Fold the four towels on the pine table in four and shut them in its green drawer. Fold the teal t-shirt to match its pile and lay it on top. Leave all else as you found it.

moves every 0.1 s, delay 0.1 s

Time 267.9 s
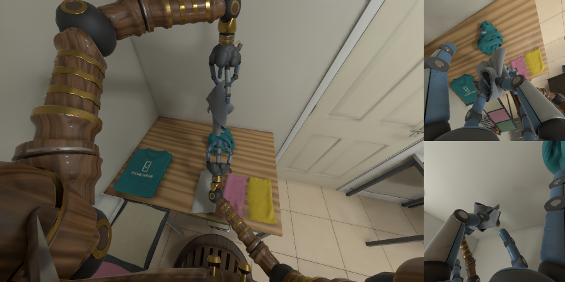C549 R509659380509453588401500510038t500471679i644500659m500529679r354500658e563677234 L512585410500600500599500510001t500512678i615500677m510491679r384500677e424519353 E511549

hold
hold
hold
hold
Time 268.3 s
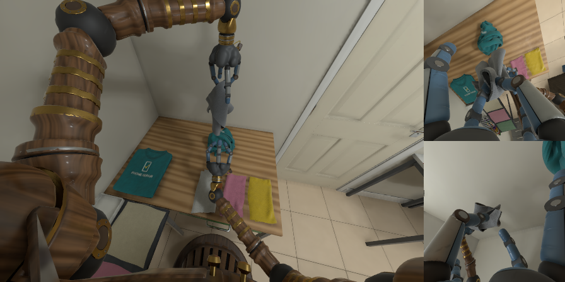C549 R509659380509453588401500510038t500471679i644500659m500529679r354500658e563677234 L512585410500600500599500510001t500512678i615500677m510491679r384500677e424519353 E511549

R501500499 L501499499
hold
R501499499 L501499498
L501499498
hold
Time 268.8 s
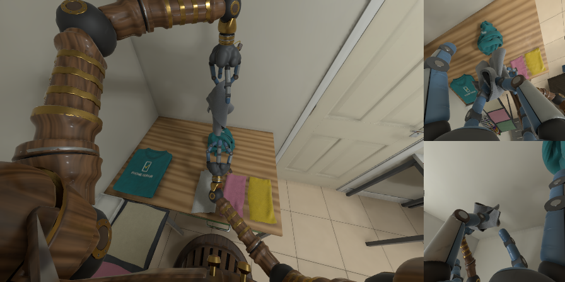C549 R509659380509453588401500510038t500471679i644500659m500529679r354500658e563677234 L512585410500600500599500510001t500512678i615500677m510491679r384500677e424519353 E511549

hold
hold
hold
hold
R499498502500502500500
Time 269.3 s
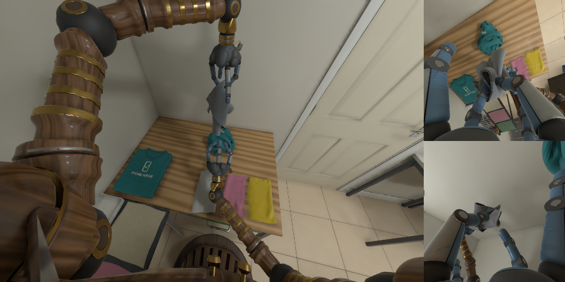C549 R509659380509453588401500510038t500471679i644500659m500529679r354500658e563677234 L512585410500600500599500510001t500512678i615500677m510491679r384500677e424519353 E511549

R497498504500503500500
R495497507500505500500
R494497509500506500500
R492496510500506501500
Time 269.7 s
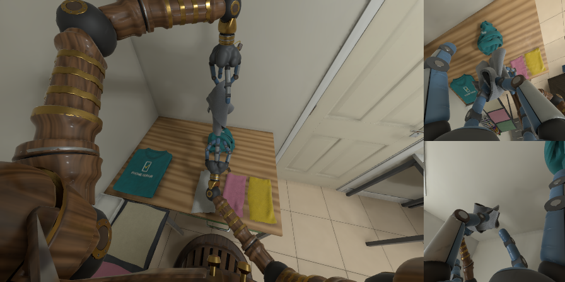C549 R507658384515453587401500517038t500471679i644500659m500529679r354500658e555677237 L512585410500600500599500510001t500512678i615500677m510491679r384500677e424519353 E511549

R494497510500506501500
R497495510500505500500
R500494510500503500500e479498505
R503493509e483498503
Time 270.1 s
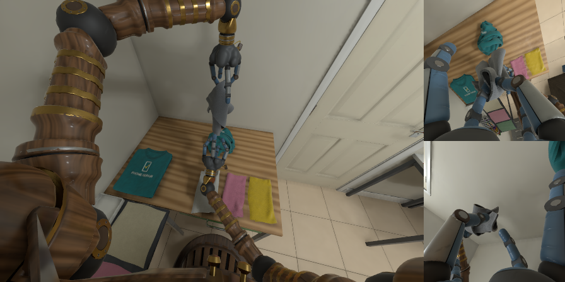C549 R506656389522453585403500524038t500471679i644500659m500529679r354500658e545676240 L512585410500600500599500510001t500512678i615500677m510491679r384500677e424519353 E511549

R503493508e488498502
R507492509
R505492508
R505494506
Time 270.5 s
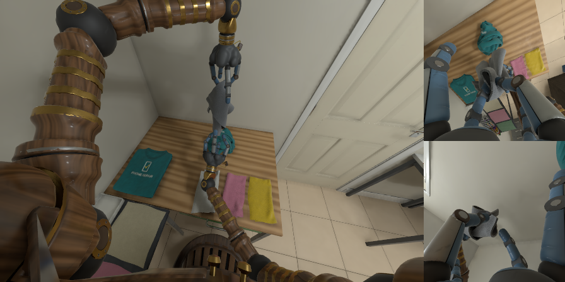C549 R508653393522453586403500524038t500471679i644500659m500529679r354500658e541675241 L512585410500600500599500510001t500512678i615500677m510491679r384500677e424519353 E511549

R503496504
R502497502e492499500
hold
hold
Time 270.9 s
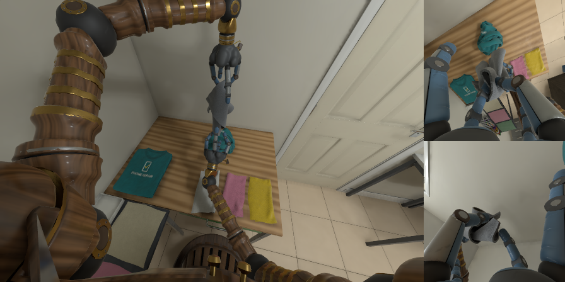C549 R508652395521453586403500524038t500471679i644500659m500529679r354500658e540675241 L512585410500600500599500510001t500512678i615500677m510491679r384500677e424519353 E511549

hold
hold
Rt500503500i502500498m500498500
R501499498t500505500m500495500
Rt500505500
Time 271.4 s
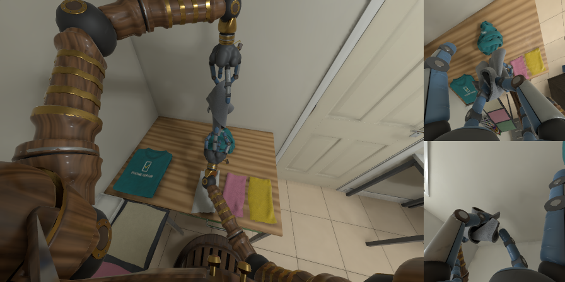C549 R509652395521453586403500524036t500473679i644500660m500528679r354500658e540675241 L512585410500600500599500510001t500512678i615500677m510491679r384500677e424519353 E511549

Rt500505500m500495500
Rt500505500m500495500
Rt500505500m500495500
Rt500505500m500495500
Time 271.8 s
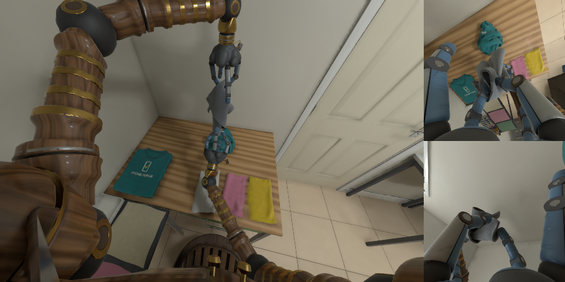C549 R509652395521453586403500524023t500479679i643500660m500522679r354500658e540675241 L512585410500600500599500510001t500512678i615500677m510491679r384500677e424519353 E511549

Rt500505500m500495500
Rt500505500m500495500
Rt500505500m500494500
Rt500505500m500494500
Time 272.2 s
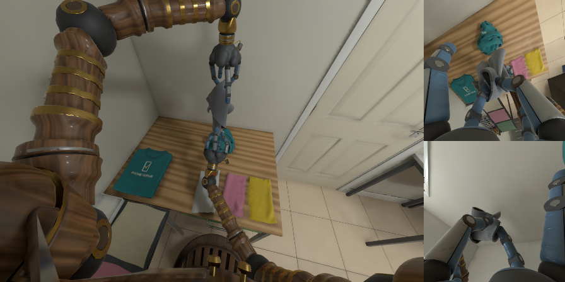C549 R509652395521453586403500524012t500485679i643500660m500516679r354500658e540675241 L512585410500600500599500510001t500512678i615500677m510491679r384500677e424519353 E511549

Rt500505500m500494500
Rt500506499m500494499
Rt500506499m500493499
Rt500507499m500491501
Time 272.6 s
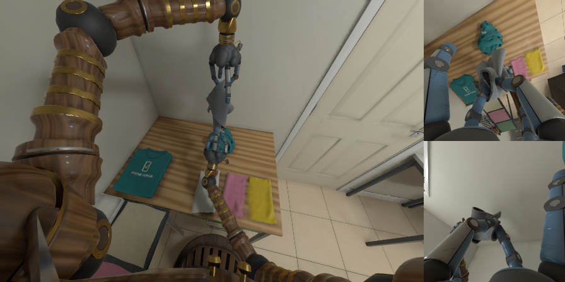C549 R509652395521453586403500524003t500489680i643500660m500512680r354500658e540675241 L512585410500600500599500510001t500512678i615500677m510491679r384500677e424519353 E511549

Rt500505497m500492497
Rt500512494i500500499m500484490r504500504
Rt500517491i496500503m500475485r508500506
Rt500517491i493500506m500473484
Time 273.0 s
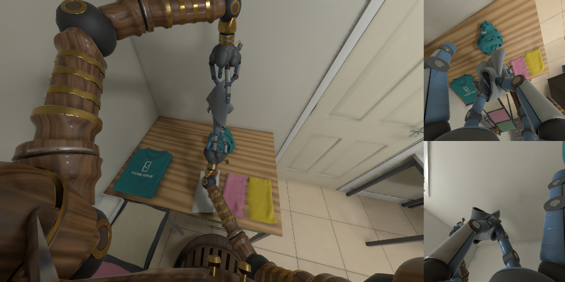C549 R509652395521453586403500524001t500492680i641500662m500513683r355500659e540675241 L512585410500600500599500510001t500512678i615500677m510491679r384500677e424519353 E511549

Ri493500505r508500506
Ri495500504r508500506
Ri496500503r508500505
Ri494500504r508500505
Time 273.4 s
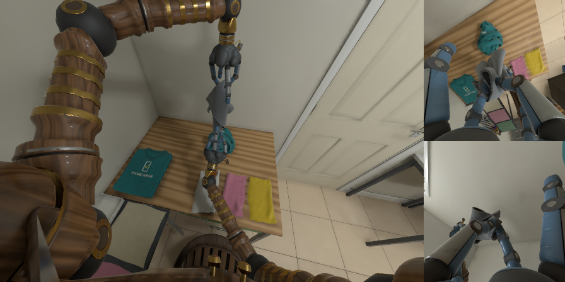C549 R509652395521453586403500524000t500493680i632500669m500513683r366500667e540675241 L512585410500600500599500510001t500512678i615500677m510491679r384500677e424519353 E511549

Ri497500502r508500505
Rr508500505
Ri499500501r509500505
Rr509500504
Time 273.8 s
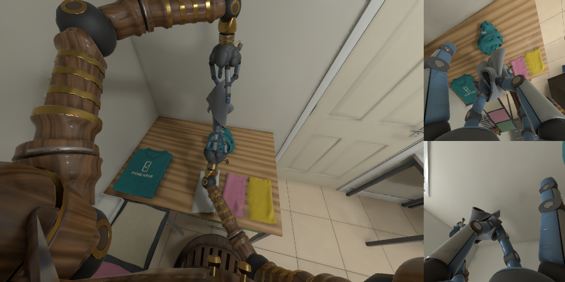C549 R509652395521453586403500524000t500493680i629500671m500513683r376500673e540675241 L512585410500600500599500510001t500512678i615500677m510491679r384500677e424519353 E511549

Rr507500503
Ri501500499
hold
Ri501500499
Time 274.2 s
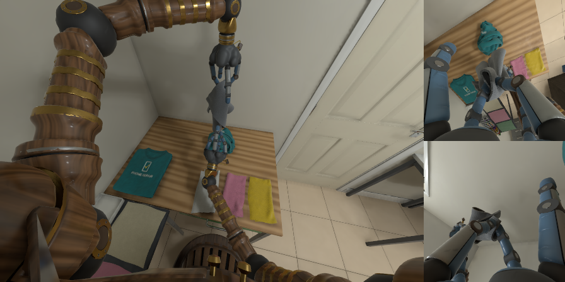C549 R509652395521453586403500524000t500493680i628500672m500513683r384500676e540675241 L512585410500600500599500510001t500512678i615500677m510491679r384500677e424519353 E511549

Ri497500502
Ri495500503
Ri496500502
Ri499500501
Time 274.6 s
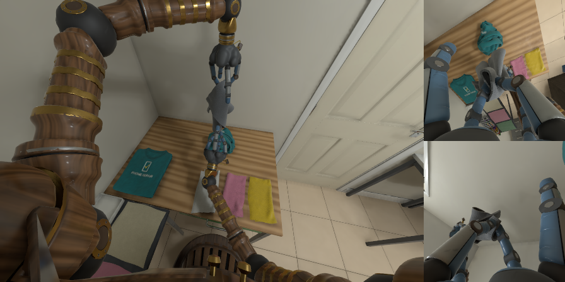C549 R509652395521453586403500524000t500493680i625500673m500513683r384500677e540675241 L512585410500600500599500510001t500512678i615500677m510491679r384500677e424519353 E511549

R502499498500499499500i499500501 L500499498
R504497498499496498500 L498500498500502500500
R507495498498493497500i503500498 L496501498500504499500
R511493498497489496500 L494503498500505499500
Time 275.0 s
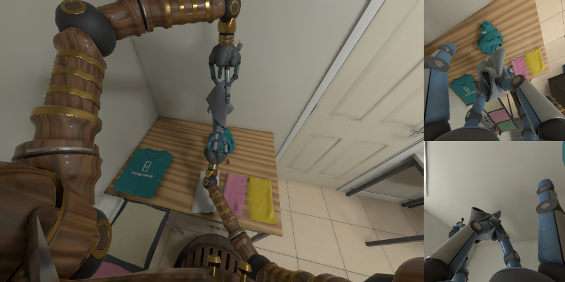C549 R509651395517454587402502520000t500493680i624500674m500513683r384500677e546676240 L511585410500600500600500508001t500512678i615500677m510491679r384500677e423520353 E511549

R512492497497486495500 L492504498499506498500
R513491497497486495500i501500499 L492504498499506498500
R512491497497486494500i499500500e544499497 L492503498499506498500
R512491497496486493500i498500501 L492503498500506499500
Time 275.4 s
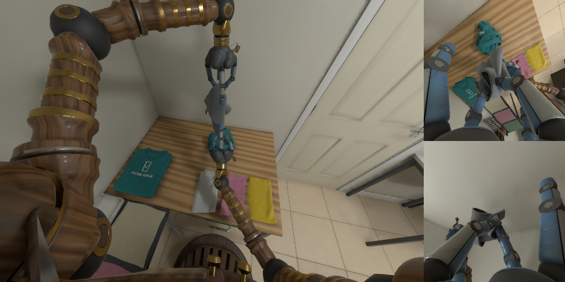C549 R513649394497458591400510501000t500493680i627500672m500513683r384500677e565677237 L508587410503600499600497499002t500512678i615500677m510491679r384500677e417522353 E511549

R511491497496487492500i496500502m500472484 L492503498500506499500
R512491497496487491500i495500503 L492503497499507499500
R512491497496487491500e538493501 L491503498499507499500
R513490496496488491500i496500502e542490505 L492504498500506499500
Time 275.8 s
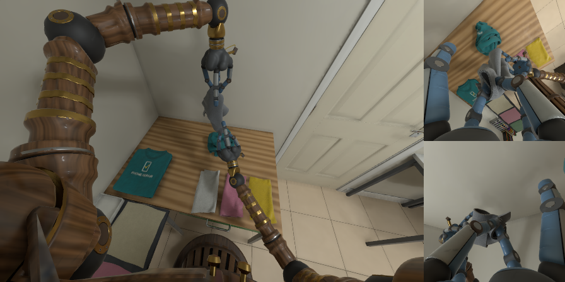C549 R517646394474466590404521480000t500493680i623500674m500513684r384500677e582674236 L504589409505600498599495489002t500512678i615500677m509491679r384500677e413524353 E511549

R514489497495488491500i498500501e549486510 L492503498500506498500
R514486497495488491500 L492503497500507498500
R515485496495489491500i499500500 L492503497500508498500e493505500
R515485496495489490500 L492504498500508499500
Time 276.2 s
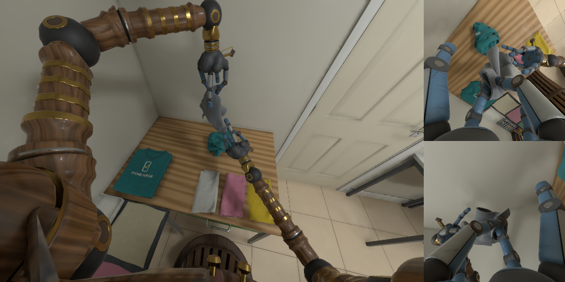C549 R522641393455477586413531462000t500494680i621500675m500513684r384500677e602668239 L500591409507600497597493479002t500513678i615500677m509491679r384500677e408526352 E511549

R515484496495489490500i498500500 L493504498500507499500
R513484497496490489500i497500501 L494503498500506498500
R512486497496491488500i496500501 L494503498500505498500
R511487497496492487500 L493502498500505498500
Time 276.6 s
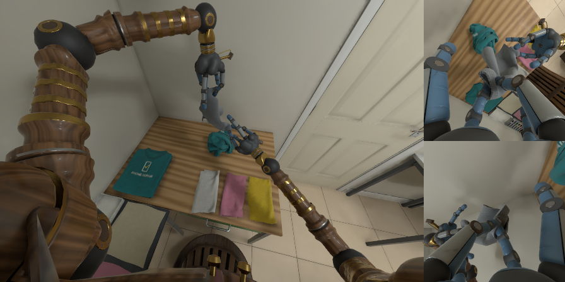C549 R527635392440492579425541447000t500494679i618500676m500514684r384500677e625653248 L497593409509600497594490469002t500513678i615500677m508491679r384500677e404529352 E511549

R510487497497492487500 L494502497500505499500
R510488498497492487500e545447527 L494502497500505499500
R510487498496492487500e538447526 L494503498500505498500
R507487497496492487500 L493503499500505498500
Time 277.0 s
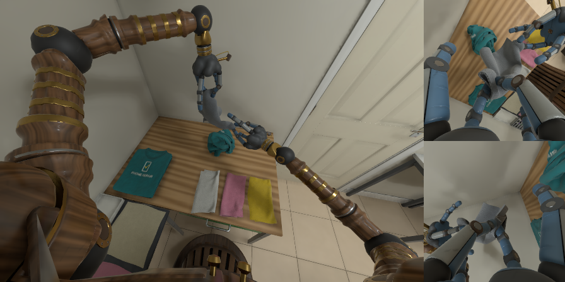C549 R532631391431509572441551437000t500494679i615500677m499514684r384500677e643633257 L495594408511599496591488461002t500513679i615500677m508491679r384500677e400531351 E511549

R505487498496493487500 L492502499500505499500
R503487499496493487500 L492502498500505499500
R503487499496493486500 L491502498500504499500
R503487499496494486500 L491502498501504499500
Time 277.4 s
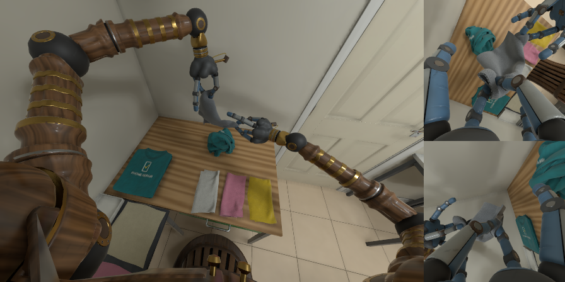C549 R534626390428528563459556428000t500495679i615500677m499514684r384500677e654609267 L492596408513599495588487454002t500513679i615500677m508491679r384500677e397533350 E511549

R501487498496494486500 L491502498501504499500
R501487498497494486500 L491502498500504499500
R502487499496494486500 L491502499500504498500e496503499
R502487499495494486500 L491502499500504498500e496503499
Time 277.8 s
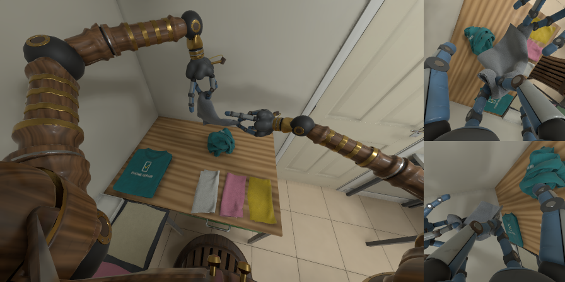C549 R536622390430546555478559422000t500495679i615500677m499514684r384500677e657587277 L488597408514599495585486449003t500513679i615500677m507491679r384500677e393534349 E511549

R502486499495495486500 L491501499501504499500e495506499
R501487499495496486500 L492502498501504499500e495508500
R502486499495497486500 L491502498501504499500e495508500
R502486499495497486500 L491503499501504498500e494507499
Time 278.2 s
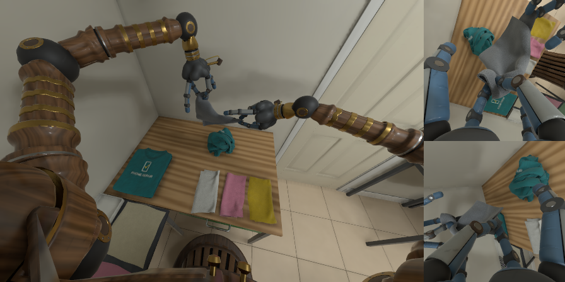C549 R537617390438564546495555417000t500495679i615500677m498514684r384500677e655567285 L485598408516599495581484444003t500513679i615500677m507491679r384500677e389536348 E511549

R501486499495496486500 L492503498500504498500
R500486499494497486500 L492502498500505499500
R500486499493498486500 L494501497501506499500
R500486499493498486500e477463523 L496501496501506498500
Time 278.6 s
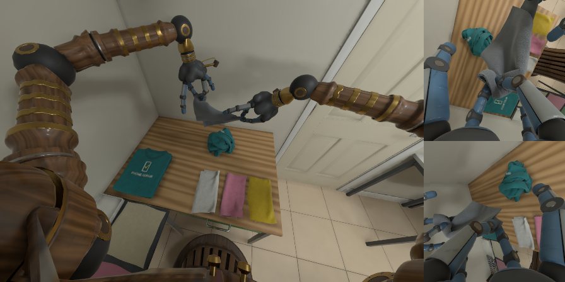C549 R538612389451579537510548413000t500496679i615500677m498514684r384500677e649551293 L481600408517598495577483438003t500513679i615500677m506491679r384500677e386539346 E511549

R499485500493499486500e474463523 L497501496501506498500
R498485500492500486500e472466523 L497501495502506498500
R498485499492500486500e470470523 L498501495502506498500
R499485499492500487500e469473522 L498501495501507498500
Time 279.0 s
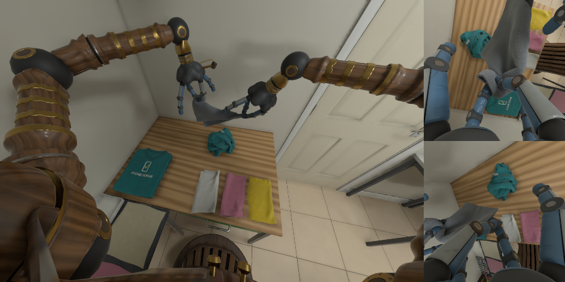C549 R538606389468591527520534408000t500496679i615500677m498514684r384500677e638535302 L480601406520598496570482431003t500513679i615500677m506491679r384500677e383541345 E511549

R499485500491501488500e468481523 L498501495501507498500
R499484501490502488500e469493525 L498501495502507498500
R499485500489503489500e468497526 L498501495502507498500
R499485500489504489500e467497525 L499501494501507497500
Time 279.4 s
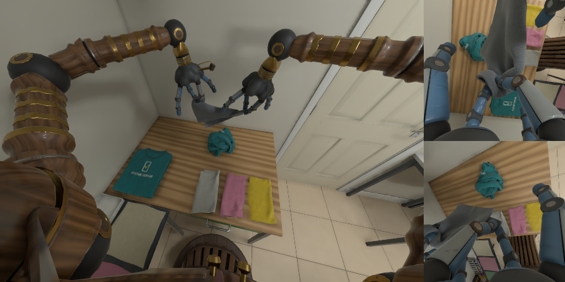C549 R539600389485598514522517404000t500496678i615500677m498514684r384500677e626529311 L480601405523597495561482423003t500513679i615500677m505491679r384500677e380543344 E511549

R499486500491503490500e469500523 L499501494501506498500
R499489499493502492500e475504519 L499500496501505499500
R501494498495502494500e482505514 L500499497501503499500
R502497498
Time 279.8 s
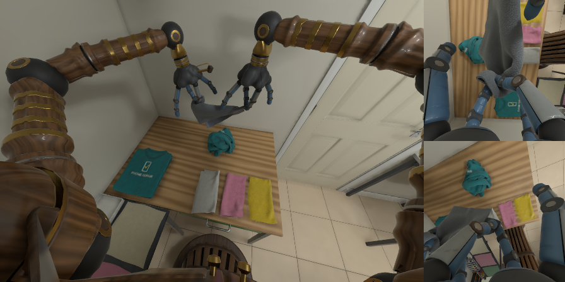C549 R539595389498600501519502402000t500496678i615500677m498514684r384500677e617528317 L479602403525597495554482418003t500514679i615500677m505491679r384500677e379545343 E511549

hold
hold
hold
hold
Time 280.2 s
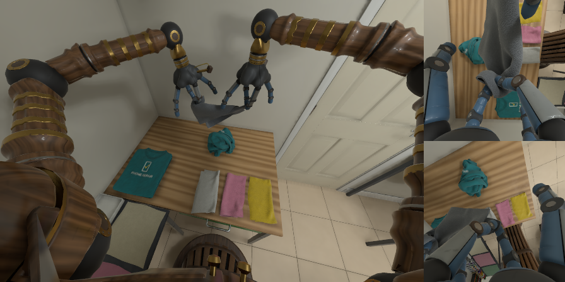C549 R539594389500600500519500402000t500496678i615500677m498514684r384500677e616528318 L479602403525597495554482418003t500514679i615500677m505491679r384500677e378545343 E511549

hold
L500499498t500486492i501500499m495521486r499500500
L499499498t500496495i511500495m495509492r489500495
L498498499t500510499i517500491m495488499r483500491
L497497499t500516500i522500487m495478500r475500484
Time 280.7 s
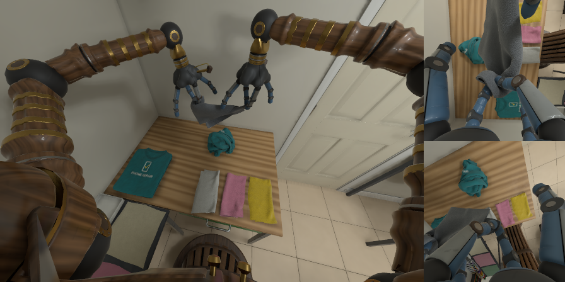C549 R539594389500600500519500402000t500496678i615500677m498514684r384500677e616528318 L478602403525597495554482418005t500515678i621500675m505490679r379500675e378546343 E511549

L497497499t500518501i519500487m496477500r479500485
L497497499t500511501i515500489m499484501r486500489
L498497499t500504500i509500493m500494500
L498497499m500499501
